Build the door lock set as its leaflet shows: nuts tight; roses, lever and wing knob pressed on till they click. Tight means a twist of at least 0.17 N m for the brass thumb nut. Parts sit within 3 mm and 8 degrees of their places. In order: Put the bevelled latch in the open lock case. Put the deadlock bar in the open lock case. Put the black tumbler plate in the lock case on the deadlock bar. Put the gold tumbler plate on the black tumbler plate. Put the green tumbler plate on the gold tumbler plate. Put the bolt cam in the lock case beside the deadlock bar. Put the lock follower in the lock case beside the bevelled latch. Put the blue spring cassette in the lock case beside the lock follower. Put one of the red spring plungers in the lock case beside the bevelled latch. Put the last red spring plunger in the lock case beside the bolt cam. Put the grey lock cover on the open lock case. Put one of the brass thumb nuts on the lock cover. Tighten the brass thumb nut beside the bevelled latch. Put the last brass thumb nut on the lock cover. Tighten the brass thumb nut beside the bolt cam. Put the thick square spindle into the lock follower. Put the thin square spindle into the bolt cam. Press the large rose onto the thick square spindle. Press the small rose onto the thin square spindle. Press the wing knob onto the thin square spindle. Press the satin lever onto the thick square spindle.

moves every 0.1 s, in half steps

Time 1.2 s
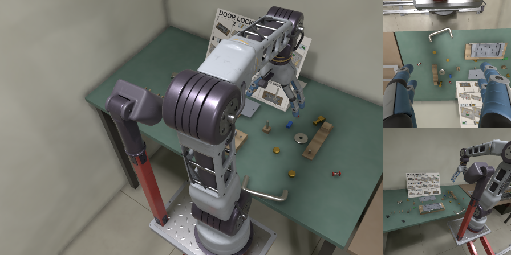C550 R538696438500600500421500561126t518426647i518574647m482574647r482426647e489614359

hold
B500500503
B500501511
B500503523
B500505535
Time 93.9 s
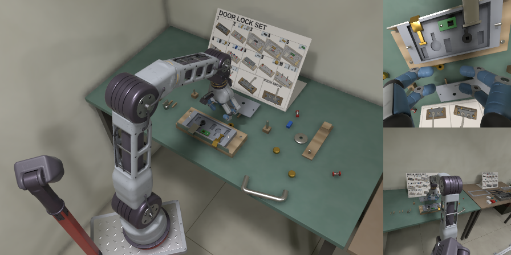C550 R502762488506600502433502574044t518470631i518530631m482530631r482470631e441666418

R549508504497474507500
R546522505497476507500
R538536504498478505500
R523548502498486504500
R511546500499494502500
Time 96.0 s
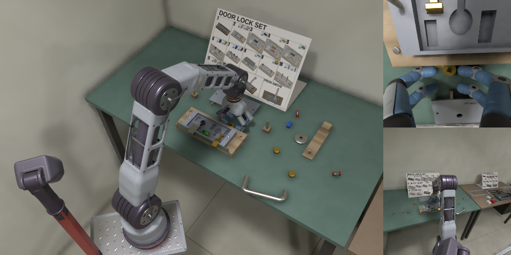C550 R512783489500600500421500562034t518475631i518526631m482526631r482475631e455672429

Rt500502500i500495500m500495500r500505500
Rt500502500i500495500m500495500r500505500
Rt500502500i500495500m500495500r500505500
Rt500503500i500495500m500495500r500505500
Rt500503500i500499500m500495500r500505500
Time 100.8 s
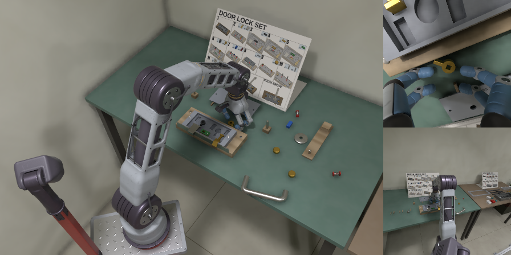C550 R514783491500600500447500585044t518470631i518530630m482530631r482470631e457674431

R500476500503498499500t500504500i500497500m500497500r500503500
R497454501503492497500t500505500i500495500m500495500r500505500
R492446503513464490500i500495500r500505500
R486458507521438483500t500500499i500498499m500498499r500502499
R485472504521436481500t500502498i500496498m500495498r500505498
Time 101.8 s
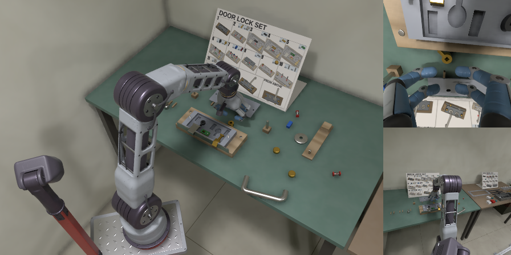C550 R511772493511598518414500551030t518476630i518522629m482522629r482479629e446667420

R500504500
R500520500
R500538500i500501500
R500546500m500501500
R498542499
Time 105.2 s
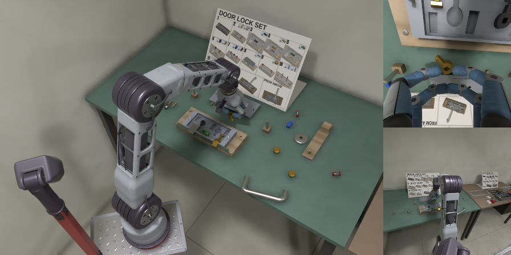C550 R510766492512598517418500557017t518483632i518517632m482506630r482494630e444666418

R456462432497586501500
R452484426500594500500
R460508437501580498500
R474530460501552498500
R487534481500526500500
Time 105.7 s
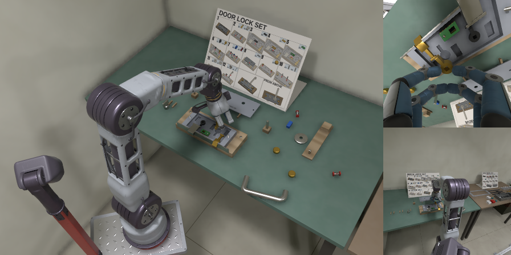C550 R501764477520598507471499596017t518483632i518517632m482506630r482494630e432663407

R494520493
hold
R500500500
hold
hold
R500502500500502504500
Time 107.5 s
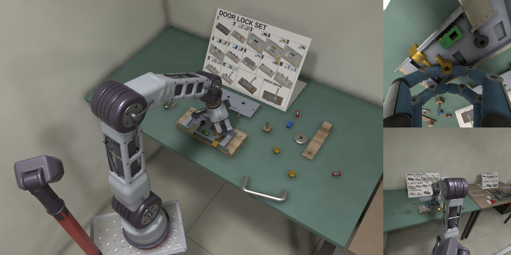C550 R500771476519598506475499597017t518483632i518517632m482506630r482494630e434664409

hold
hold
hold
Rt500503498i500495497m500496498r500504498
Rt500499500i500499500m500499500r500501500
Ri500501500m500501500r500499500
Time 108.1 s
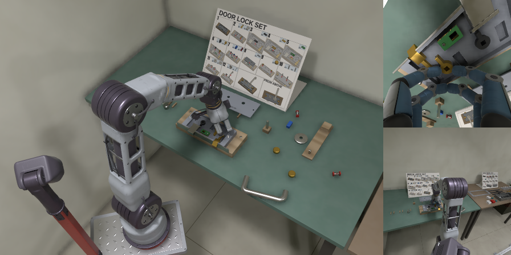C550 R500772476519598506475499597017t518483632i518516632m482506631r482494631e435664409

Rt500499500
Rt500498500i500503500m500505500r500495500
Rt500496499i500506499m500511499r500489499
Rt500494500i500507499m500513500r500487500
Rt500497499i500505499
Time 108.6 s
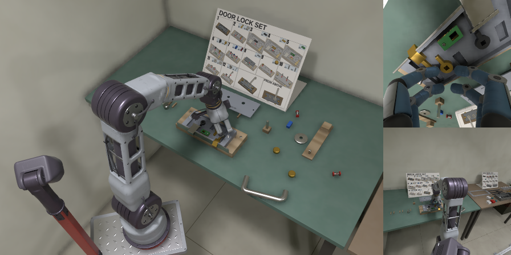C550 R500772476519598506475499597027t518479631i518521631m482516630r482485630e434664409

Ri500502500
Rt500501500i500499500
Rt500501500i500498500
Ri500498500
hold
Ri500499500
hold
R503486499t500501500i500499500m500498499r500502499
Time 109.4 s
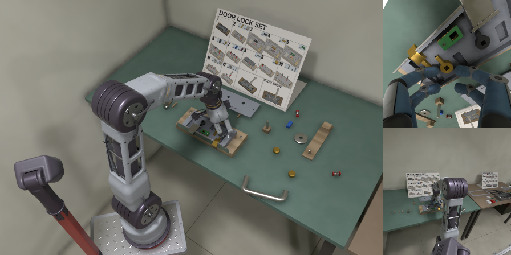C550 R500772476519598506475499597027t518479630i518521631m482521631r482479631e435664409

R508458501500498500500t500503499i500495498m500495498r500505498
R538446508497490501500t500501499i500499499m500498499r500502499
R583458515493476506500t500501500i500500501m500501500r500499500
R617480521492466509500i500501501m500502501
R633492521492462509500t500500501i500501501r500498501
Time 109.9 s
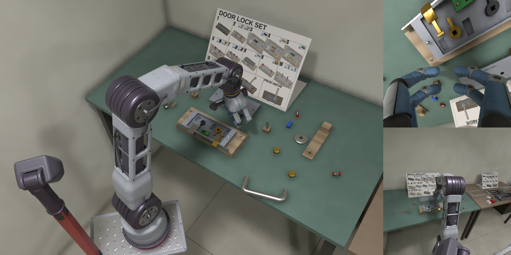C550 R518762479513599505458502591023t518480630i518520631m482519630r482481630e442665414

R636498523492462509500
R638500524492460508500
R638500524494460508500
R638500524494460508500
R630512522496462509500
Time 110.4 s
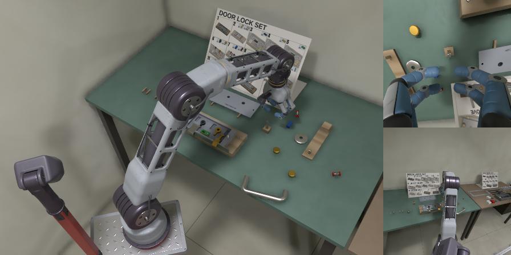C550 R553762484503600501429502570024t518480631i518520631m482520630r482480631e471679430

R614528520497466507500
R583546515498476505500
R542556510499488502500
R514548504
R502524501
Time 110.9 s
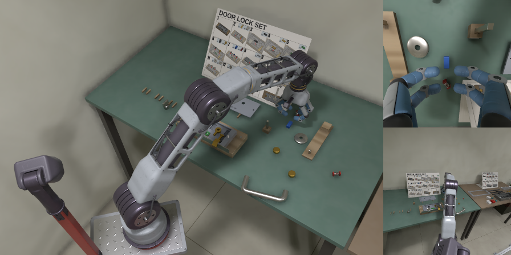C550 R567773486499600500419500559024t518480631i518520631m482520630r482480631e488694437

hold
hold
hold
R500520500
R502538501500502500500
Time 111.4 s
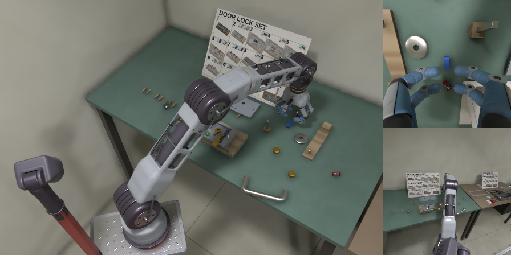C550 R567776486500600500419500559024t518480631i518520631m482520630r482480631e488694437

R502548501
R500540500
R500524500
hold
hold
hold
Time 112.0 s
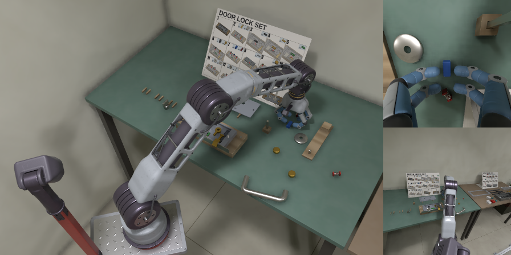C550 R568783486500600500420500560024t518480631i518520631m482520630r482480631e490696438

Rt500504500i500496500m500497500r500503500
Rt500506500i500495500m500495500r500505500
Ri500495500r500505500
Rt500503500i500495500m500495500r500505500
Rt500502500i500495500m500495500r500505500
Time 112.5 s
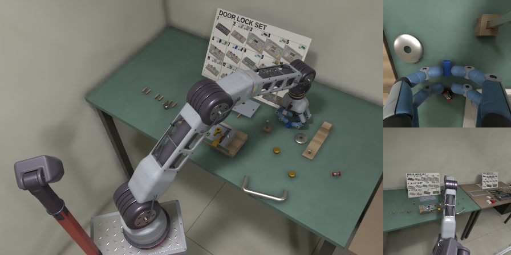C550 R568783486500600500420500560012t518486631i518514631m482514631r482486631e490696438

Rt500502500i500495500m500495500r500505500
Rt500503500i500495500m500495500r500505500
Rt500499500i500499500m500495500r500505500
Ri500500499m500495500r500505500
Rm500495500r500505500
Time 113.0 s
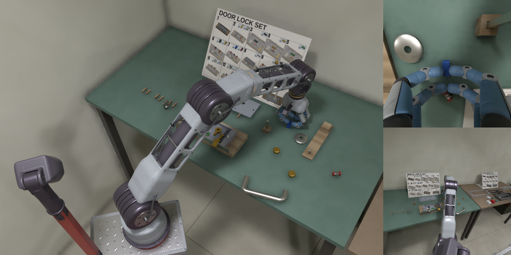C550 R568783486500600500420500560009t518487631i518511631m482508631r482492631e490696438

Rt500503499i500496498m500498498r500502498
Rt500506498i500492497m500495496r500505496
hold
Ri500491496
R500502500t500505497
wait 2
R500474500
R498442499
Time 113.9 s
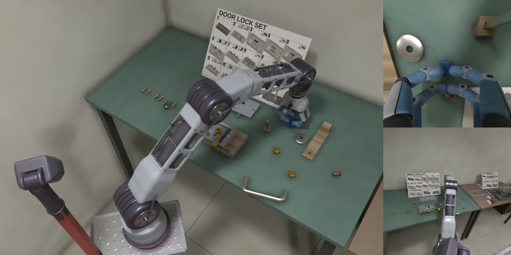C550 R568779486500600500420500560008t518487631i518511631m482506629r482494630e489696438

R486408498
R466400498
R425426497
R388468497500502500500
R369492495
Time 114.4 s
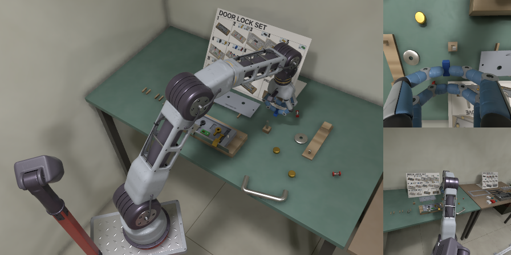C550 R553763486500600500420500560008t518487631i518511631m482506629r482494630e476683433

R366498491
R365500493
R365500493
R367500494
R368498492
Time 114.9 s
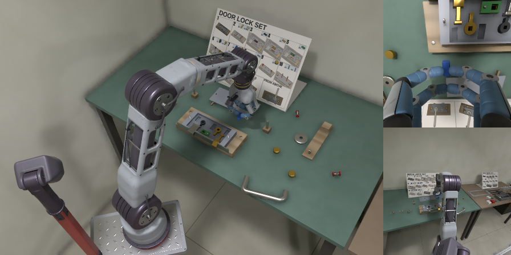C550 R515763484501600500420500560008t518487631i518511631m482506629r482494630e452670423

R372500494
R382504494499502502500
R417520496
R451534496
R481530498501500503500
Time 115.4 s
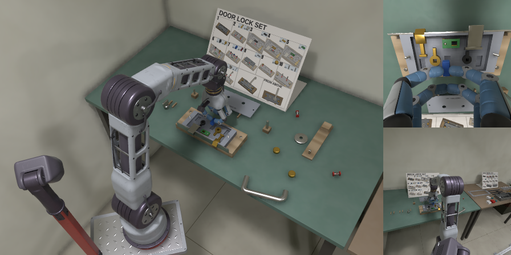C550 R493767483500600500421500561008t518487631i518511631m482506629r482494630e439665416

R494512499502500501500
hold
hold
R500504500501500498500
R500510500502502496500
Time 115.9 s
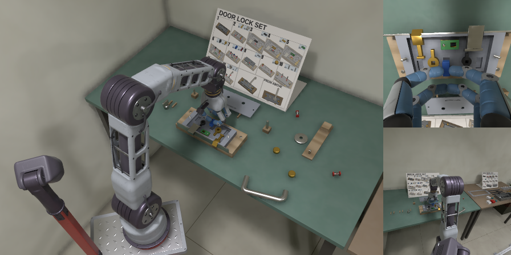C550 R493768483501600501421500561008t518487631i518511631m482506629r482494630e439665416

R500516500502502496500
R500520500
R500514500
R500506500
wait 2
R500502500497498501500
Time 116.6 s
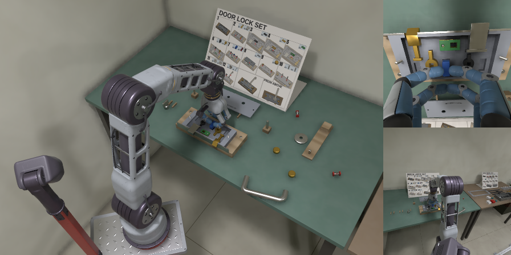C550 R493771483502600502422501562008t518487631i518511631m482506629r482494630e439665416

R500506500497498503500
R500508500
R500508500
hold
hold
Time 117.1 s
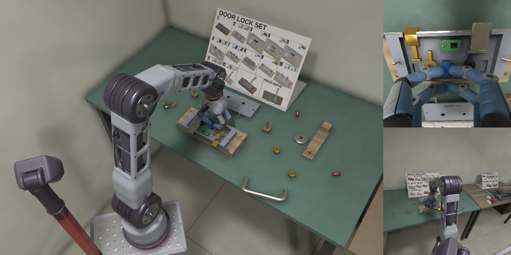C550 R493773484501600500421501561008t518487631i518511631m482506629r482494630e440666418

hold
Rt500503499i500495497m500498499r500502499
Rt500500501i500499500m500499500r500501500
Rt500499500i500501500m500501500r500499500
hold
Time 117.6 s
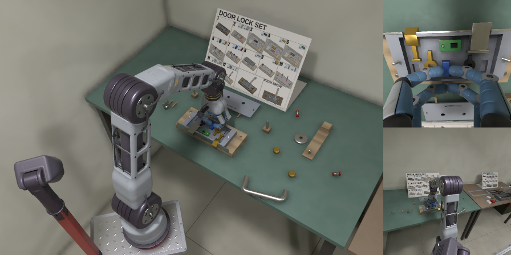C550 R493773484501600500421501561009t518487632i518511631m482507630r482493630e440666418

Rt500498499i500502500m500501499r500499499
Rt500496499i500504499m500507500r500493500
Ri500505500m500509501r500491501
Rt500498500i500504500
Ri500502500
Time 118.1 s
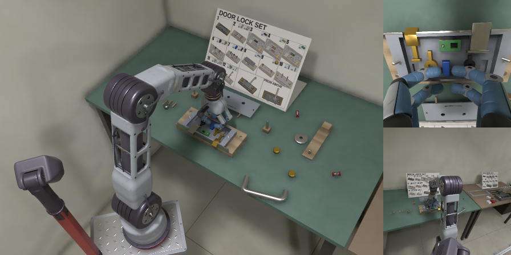C550 R493773484501600500421501561018t518483631i518516631m482515630r482485631e440666418

Rt500501500
hold
hold
R505472498t500499500i500501500m500501500r500499500
R514446493498504499500t500497500i500503500m500503500r500497500
R549444473500512500500
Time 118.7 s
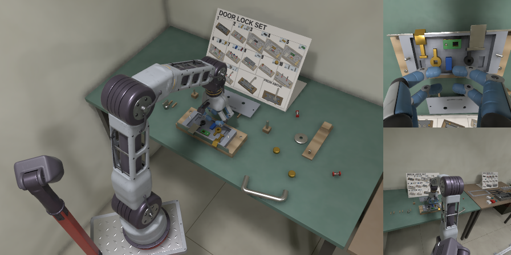C550 R495766482501600500422501563020t518482631i518518631m482518631r482482631e439665416

R586464455500520500500
R609480441500526500500
R614492439500528500500
R618500436500528500500
R618500436500528500500
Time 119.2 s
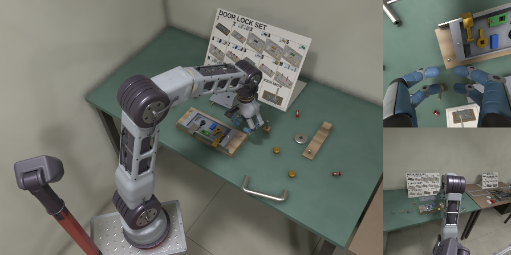C550 R520762468500600500437500577023t518481631i518519631m482519631r482481631e448667415

R618500436498528499500
R618500436498528499500
R618502436498528499500
R618500436501528498500
R618500436501528498500
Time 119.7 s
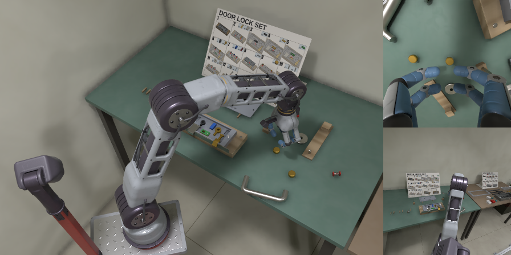C550 R554762450500600500460500592023t518481631i518519631m482519631r482481631e467673415

R618500436499528497500
R618502436498528499500
R618500436500528500500
R619500434500528500500
R615504437498528499500
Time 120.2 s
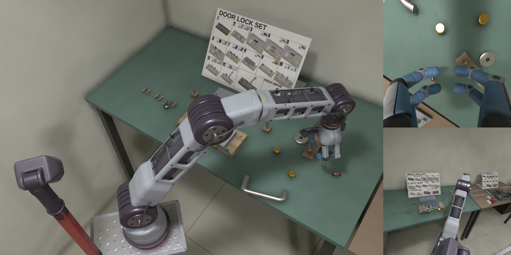C550 R584762432499600500485500599023t518481631i518519631m482519631r482481631e490687413

R606520444498526499500
R588536454501522498500
R554552471501514498500
R523554488
R504536500
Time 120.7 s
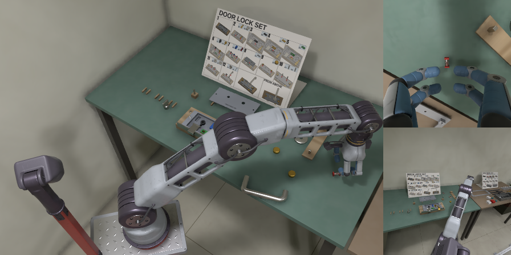C550 R599773424500600500498500600023t518481631i518519631m482519631r482481631e506702410

R500514500
hold
hold
R502520501
R504538502
R504548502
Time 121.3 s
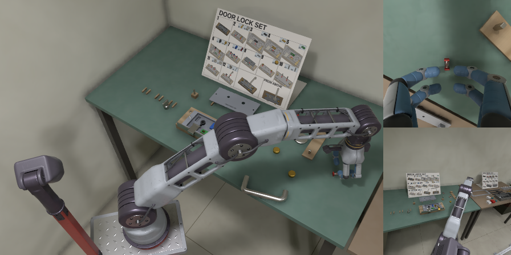C550 R600777424500600500498500600023t518481631i518519631m482519631r482481631e507703410

R502540501
R502524501
hold
R500500500
hold
Rt500503500i500498500m500498500r500502500
Rt500507500i500495500m500495500r500505500
